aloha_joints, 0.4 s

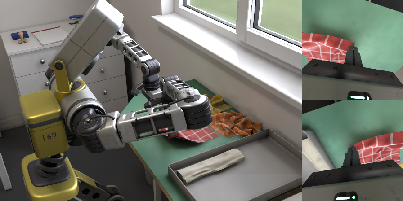R joints 106 31 -105 114 100 -78 81, 374 -83 75, 0 0 -100, 1 100 0, 2. L joints 110 29 -109 113 102 -75 80, 375 79 76, 1 0 -100, 0 100 0, 3. Torso joints 297. Base. Camera -151 -1078 875, 35 79 -50, 90 -44 -5
[1.916, 0.506, -1.906, 1.980, 1.784, -1.308, 1.391, 0.02, 1.849, 0.538, -1.837, 1.987, 1.744, -1.368, 1.414, 0.02, 0.297, 0.000, 0.000, 0.000]

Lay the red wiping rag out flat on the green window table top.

[1.906, 0.508, -1.955, 2.097, 1.720, -1.243, 1.503, 0.05, 1.826, 0.544, -1.874, 2.104, 1.678, -1.318, 1.528, 0.00, 0.296, 0.000, 0.000, 0.000]
